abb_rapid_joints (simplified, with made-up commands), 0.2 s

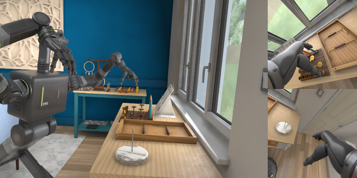R joints 146 52 -78 116 -75 105 -113, 355 -192 445, 0 -1 -100, 100 0 0, 96, tips 15 -12 123, 21 106 124, 4 106 125, -13 107 122, -28 104 102. L joints 128 95 -78 112 78 -101 37, 363 513 328, 0 0 -100, -90 -44 0, 96, tips 15 12 123, 24 -105 124, 6 -106 125, -10 -40 66, -22 -39 60. Torso joints 197. Base. Camera 939 -850 499, -36 92 -14, 93 37 5
T_ROB_R: MoveAbsJ [145.8,51.6,-78.1,116.1,-75.2,105.2,-112.9], v10, fine, tool0;
T_ROB_R: g_MoveTo 96.0;
T_ROB_R: Set_thumb [15.0,-12.0,123.1];
T_ROB_R: Set_index [21.1,105.6,124.2];
T_ROB_R: Set_middle [4.0,106.3,125.3];
T_ROB_R: Set_ring [-12.5,106.7,121.6];
T_ROB_R: Set_little [-28.1,104.4,102.2];
T_ROB_L: MoveAbsJ [127.8,94.8,-78.1,112.5,78.0,-101.4,36.9], v10, fine, tool0;
T_ROB_L: g_MoveTo 96.0;
T_ROB_L: Set_thumb [15.0,12.3,123.0];
T_ROB_L: Set_index [24.0,-105.4,124.3];
T_ROB_L: Set_middle [6.0,-106.2,125.3];
T_ROB_L: Set_ring [-10.0,-40.4,66.1];
T_ROB_L: Set_little [-21.6,-39.3,59.8];
Set_torso [197.0];
Set_base [0.0,0.0,0.0];

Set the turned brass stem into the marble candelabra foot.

T_ROB_L: MoveAbsJ [126.9,97.0,-78.7,113.6,76.9,-100.3,37.4], v50, fine, tool0;
T_ROB_L: g_MoveTo 92.9;
T_ROB_L: Set_thumb [15.0,5.8,124.0];
T_ROB_L: Set_index [23.9,-95.9,125.3];
T_ROB_L: Set_middle [6.0,-99.7,125.3];
T_ROB_L: Set_ring [-10.1,-40.5,65.8];
T_ROB_L: Set_little [-21.0,-38.6,59.9];
